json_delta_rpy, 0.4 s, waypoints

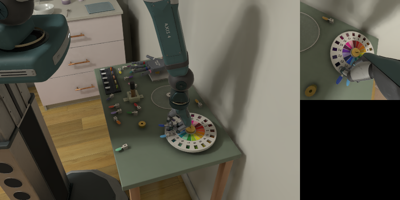R 471 -37 854, -59 11 -80, 78 -15 -61, 0, tips 45 49 117, 20 47 121, 6 33 82. Base. Camera 393 -664 1517, 2 77 -64, 100 -4 -2

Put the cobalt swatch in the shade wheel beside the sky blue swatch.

{"arm": {"position": {"x": 1.1, "y": 0.3, "z": -4.2}, "rotation": {"roll": 0.0, "pitch": -0.2, "yaw": 0.5}, "thumb": {"thumb_x": -1.2, "thumb_y": 0.1, "thumb_z": 0.2}, "index": {"index_x": 0.0, "index_y": -0.5, "index_z": -0.2}, "middle": {"middle_x": 0.0, "middle_y": -0.2, "middle_z": 0.2}}}
